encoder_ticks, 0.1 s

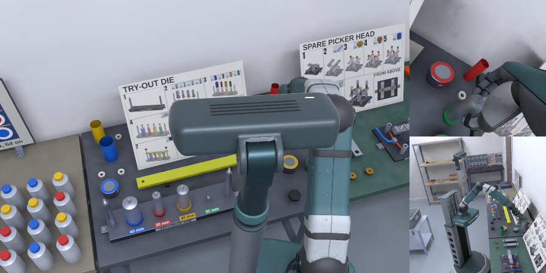R joints -12 36 95 12 0, 680 146 92, 0 0 -100, 98 21 0, 37, tips 15 21 124, 21 73 125, 4 74 125. Torso joints 625. Base. Camera -363 160 1166, 61 16 -77, 24 -97 -1
1913,2455,3126,2189,2048,37,15,21,124,21,73,125,4,74,125,625,0,0,2048

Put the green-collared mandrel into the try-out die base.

1913,2457,3127,2186,2047,36,15,20,124,21,73,126,4,72,125,625,0,0,2048
